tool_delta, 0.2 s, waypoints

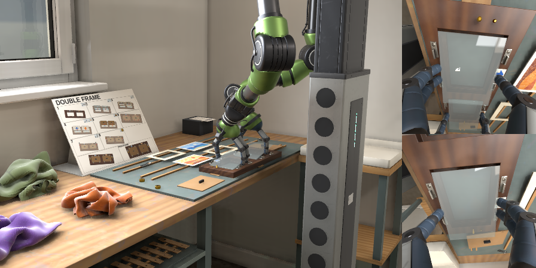R 211 457 1881, 12 98 18, -82 0 57, 96, tips 0 -56 145, 12 57 146, -12 57 146. L 112 458 1741, 12 98 16, -82 0 58, 96, tips 0 56 145, 12 -57 146, -12 -57 146. Base. Camera 508, 0 21 98, 100 0 0

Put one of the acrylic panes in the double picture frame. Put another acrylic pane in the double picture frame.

R502500503500500500485t500507501i500493501m500493501 L501501503500500500485t500493501i500506501m500506501 B500500500
